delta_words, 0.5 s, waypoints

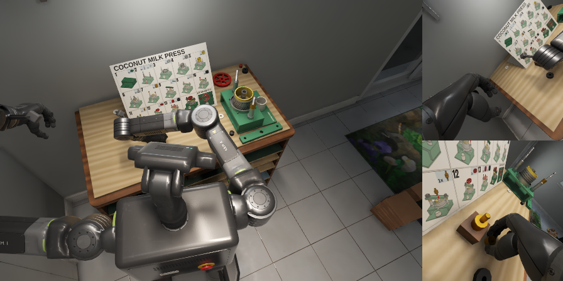R -227 946 615, 0 100 0, 84 0 54, 18, tips 15 29 125, 24 62 126, 7 62 126, -10 40 66, -22 40 59. L -509 659 476, 1 100 0, 1 0 -100, 28, tips 15 -25 125, 24 -68 126, 6 -68 125, -10 -40 66, -22 -39 59. Base. Camera 977, 1 83 55, 100 -1 0

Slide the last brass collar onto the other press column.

R tipaway 0 close 18t501517494i499492497m499492497r500500495l501500496 L left 1 tipaway 0 open 1t500500500i500500500m500500500r500500500l501500499 B500500500
